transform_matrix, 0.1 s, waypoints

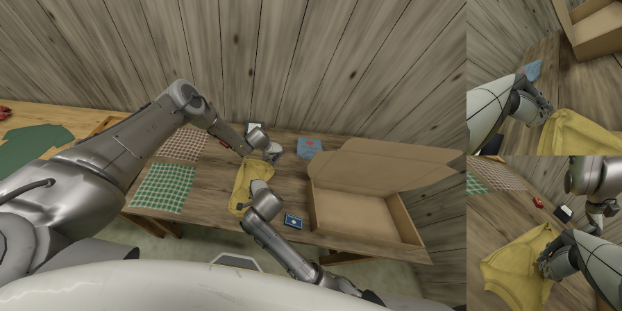R 424 -36 72, 0 0 -100, 99 13 0, 0, tips 19 52 130, 26 62 136, 5 58 134, -12 54 132. L 640 -122 63, 0 0 -100, -47 88 0, 0, tips 18 -47 132, 27 -56 136, 6 -54 135, -12 -55 132. Base. Head 9 52. Camera 130 11 734, 61 9 -79, 15 -99 0
right matrix: -0.133 0.991 -0.002 0.424 0.991 0.133 0.000 -0.036 0.000 -0.002 -1.000 0.072; gripper: 0.000; thumb: 0.019 0.052 0.130; index: 0.026 0.062 0.136; middle: 0.005 0.058 0.134; ring: -0.012 0.054 0.132
left matrix: -0.882 -0.471 0.001 0.640 -0.471 0.882 0.003 -0.122 -0.002 0.002 -1.000 0.063; gripper: 0.000; thumb: 0.018 -0.047 0.132; index: 0.027 -0.056 0.136; middle: 0.006 -0.054 0.135; ring: -0.012 -0.055 0.132
base: 0.000 0.000 0.000
head: 0.150 0.900

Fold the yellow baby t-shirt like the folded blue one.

right matrix: -0.126 0.992 -0.001 0.425 0.992 0.126 -0.001 -0.037 0.000 -0.002 -1.000 0.072; thumb: 0.022 0.078 0.115; index: 0.021 0.038 0.125; middle: 0.006 0.049 0.129
left matrix: -0.882 -0.471 0.000 0.638 -0.471 0.882 0.003 -0.122 -0.002 0.002 -1.000 0.061; thumb: 0.017 -0.041 0.132; index: 0.027 -0.061 0.137; middle: 0.006 -0.059 0.135; ring: -0.012 -0.059 0.132
head: 0.143 0.901
